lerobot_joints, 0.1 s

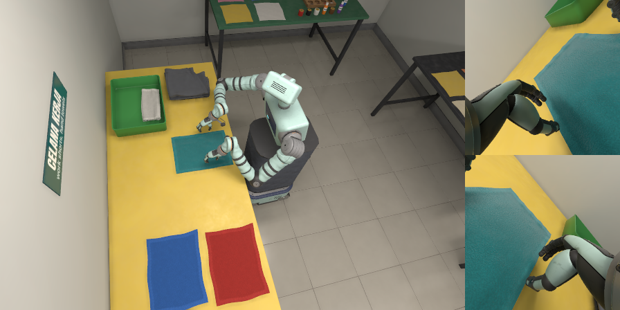R joints 58 45 -45 124 75 -124 114, 493 -119 70, 1 0 -100, 100 -2 1, 44, tips 13 11 104, 17 68 105, 4 68 105. L joints 42 15 -21 122 62 -142 91, 496 103 71, 1 -1 -100, -100 2 -1, 44, tips 13 -11 105, 18 -67 105, 3 -68 105. Torso joints 184. Base. Camera 706 868 1532, -20 -46 -87, -96 25 9
{"right_j1.pos": 58.2, "right_j2.pos": 44.7, "right_j3.pos": -45.2, "right_j4.pos": 124.2, "right_j5.pos": 75.1, "right_j6.pos": -123.6, "right_j7.pos": 113.6, "right_grip.pos": 54, "right_thumb_x.pos": 12.9, "right_thumb_y.pos": 11.1, "right_thumb_z.pos": 104.2, "right_index_x.pos": 17.4, "right_index_y.pos": 67.8, "right_index_z.pos": 105.1, "right_middle_x.pos": 3.7, "right_middle_y.pos": 67.6, "right_middle_z.pos": 105.1, "left_j1.pos": 42.0, "left_j2.pos": 15.3, "left_j3.pos": -21.2, "left_j4.pos": 121.8, "left_j5.pos": 62.0, "left_j6.pos": -141.8, "left_j7.pos": 90.9, "left_grip.pos": 54, "left_thumb_x.pos": 12.9, "left_thumb_y.pos": -11.1, "left_thumb_z.pos": 105.0, "left_index_x.pos": 17.6, "left_index_y.pos": -67.2, "left_index_z.pos": 105.4, "left_middle_x.pos": 3.3, "left_middle_y.pos": -67.7, "left_middle_z.pos": 105.4, "t1.pos": 183.9, "forward.pos": 0.0, "left.pos": 0.0, "turn_left.pos": 0.0}

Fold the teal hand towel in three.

{"right_j1.pos": 53.6, "right_j2.pos": 44.1, "right_j3.pos": -47.8, "right_j4.pos": 125.3, "right_j5.pos": 68.3, "right_j6.pos": -120.5, "right_j7.pos": 112.8, "right_grip.pos": 55, "right_thumb_x.pos": 13.1, "right_thumb_y.pos": 10.8, "right_thumb_z.pos": 104.2, "right_index_x.pos": 17.4, "right_index_y.pos": 67.9, "right_index_z.pos": 105.1, "right_middle_x.pos": 3.7, "right_middle_y.pos": 67.4, "right_middle_z.pos": 105.1, "left_j1.pos": 37.4, "left_j2.pos": 18.2, "left_j3.pos": -25.6, "left_j4.pos": 122.8, "left_j5.pos": 55.7, "left_j6.pos": -133.3, "left_j7.pos": 88.6, "left_grip.pos": 54, "left_thumb_x.pos": 13.1, "left_thumb_y.pos": -10.8, "left_thumb_z.pos": 105.0, "left_index_x.pos": 17.6, "left_index_y.pos": -67.5, "left_index_z.pos": 105.4, "left_middle_x.pos": 3.3, "left_middle_y.pos": -68.1, "left_middle_z.pos": 105.7, "t1.pos": 184.2, "forward.pos": 0.0, "left.pos": 0.1, "turn_left.pos": 0.0}
